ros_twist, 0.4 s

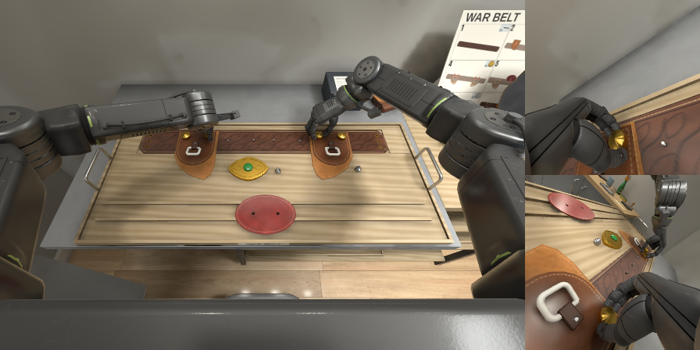R 590 -171 32, 0 0 -100, -15 99 0, 21, tips 13 23 104, 20 56 106, 6 57 106, -8 34 55, -18 33 49. L 590 160 32, 0 0 -100, -91 -41 0, 23, tips 12 -23 104, 20 -58 105, 5 -58 105, -8 -34 55, -18 -33 50. Base. Head 0 58. Camera 124 0 551, 53 0 -85, 0 -100 0

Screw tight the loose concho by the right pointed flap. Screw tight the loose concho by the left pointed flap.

right_twist: {linear: {x: -0.002, y: 0.000, z: 0.000}, angular: {x: 0.00, y: 0.00, z: -0.44}}
right_gripper: {position: 0.005}
right_thumb: {thumb_x: 0.001, thumb_y: 0.011, thumb_z: -0.004}
right_index: {index_x: -0.001, index_y: -0.007, index_z: -0.003}
right_middle: {middle_x: -0.002, middle_y: -0.006, middle_z: -0.003}
right_ring: {ring_x: 0.000, ring_y: 0.000, ring_z: -0.006}
right_little: {little_x: 0.001, little_y: 0.000, little_z: -0.006}
left_twist: {linear: {x: 0.002, y: 0.001, z: 0.000}, angular: {x: 0.00, y: 0.00, z: -0.44}}
left_gripper: {position: 0.006}
left_thumb: {thumb_x: 0.001, thumb_y: -0.014, thumb_z: -0.003}
left_index: {index_x: -0.001, index_y: 0.005, index_z: -0.001}
left_middle: {middle_x: 0.000, middle_y: 0.005, middle_z: -0.001}
left_ring: {ring_x: 0.000, ring_y: 0.001, ring_z: -0.007}
left_little: {little_x: 0.002, little_y: 0.000, little_z: -0.006}
cmd_vel: {linear: {x: 0.000, y: 0.000}, angular: {z: 0.000}}
head: {pan: 0.00, tilt: 0.00}
